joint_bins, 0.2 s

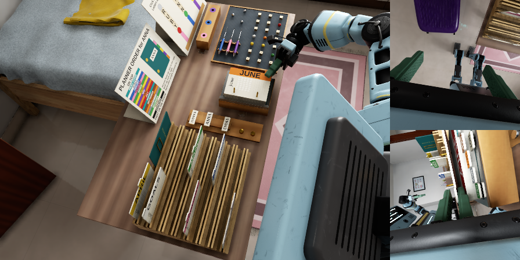R joints 63 92 -75 70 9 88 -42, 378 -539 92, 40 90 -15, 0 -16 -99, 13. L joints 8 136 58 112 139 -95 56, 369 224 389, 0 0 -100, 0 -100 0, 110. Torso joints 365. Base. Camera 356 151 1036, 20 -40 -89, -95 -29 -9

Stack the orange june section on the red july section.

128 128 128 128 128 128 128 29 128 128 128 128 128 128 128 255 128 128 128 128
